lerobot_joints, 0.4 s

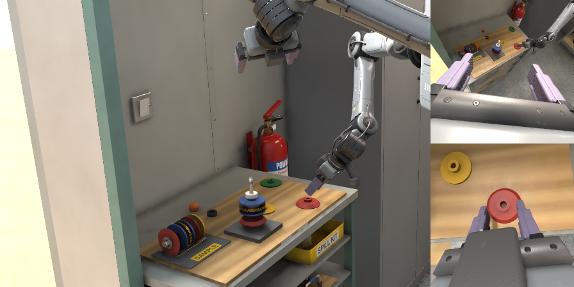R joints 26 84 -98 125 29 -64 104, 283 -458 75, 48 -42 -77, -66 -75 0, 48. L joints 109 46 -80 85 -64 51 -110, 537 119 613, -3 -84 -54, -100 -2 9, 94. Torso joints 759. Base. Camera 773 1344 835, -9 -95 -30, -99 12 -7
{"right_j1.pos": 25.7, "right_j2.pos": 83.7, "right_j3.pos": -98.3, "right_j4.pos": 124.9, "right_j5.pos": 29.2, "right_j6.pos": -63.7, "right_j7.pos": 104.3, "right_grip.pos": 51, "left_j1.pos": 109.4, "left_j2.pos": 46.5, "left_j3.pos": -80.5, "left_j4.pos": 84.8, "left_j5.pos": -64.3, "left_j6.pos": 51.2, "left_j7.pos": -109.7, "left_grip.pos": 100, "t1.pos": 759.1, "forward.pos": 0.0, "left.pos": 0.0, "turn_left.pos": 0.0}

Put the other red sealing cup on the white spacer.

{"right_j1.pos": 26.2, "right_j2.pos": 82.4, "right_j3.pos": -96.6, "right_j4.pos": 120.8, "right_j5.pos": 22.7, "right_j6.pos": -61.8, "right_j7.pos": 109.6, "right_grip.pos": 51, "left_j1.pos": 109.4, "left_j2.pos": 46.5, "left_j3.pos": -80.5, "left_j4.pos": 84.8, "left_j5.pos": -64.3, "left_j6.pos": 51.2, "left_j7.pos": -109.7, "left_grip.pos": 100, "t1.pos": 759.1, "forward.pos": 0.0, "left.pos": 0.0, "turn_left.pos": 0.0}
